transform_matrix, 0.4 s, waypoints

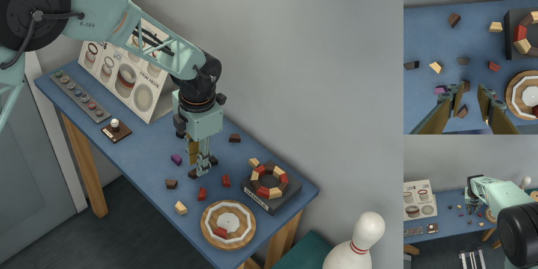R 802 14 72, 0 -1 -100, -22 -97 1, 34. Base. Camera 279 -566 1069, 45 49 -75, 74 -68 0
matrix: 0.974 -0.225 -0.004 0.802 -0.225 -0.974 -0.013 0.014 -0.001 0.013 -1.000 0.072; gripper: 0.034
base: 0.000 0.000 0.000

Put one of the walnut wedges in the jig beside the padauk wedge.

matrix: 0.994 -0.110 0.002 0.806 -0.110 -0.994 -0.008 0.024 0.003 0.007 -1.000 0.065
